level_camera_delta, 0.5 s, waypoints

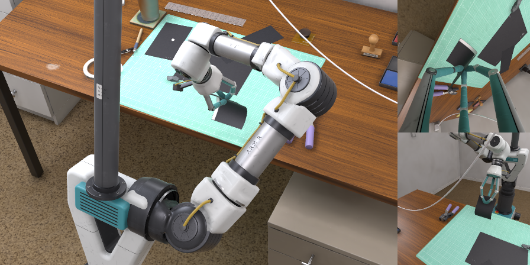R -36 1364 1340, 26 88 40, 33 -47 82, 0, tips 0 -7 200, 4 4 200, -3 3 200. Base. Camera 2230, -6 75 66, 100 8 0

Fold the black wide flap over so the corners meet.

R506530514521499491512t500515494i483489492m517490492 B499500500
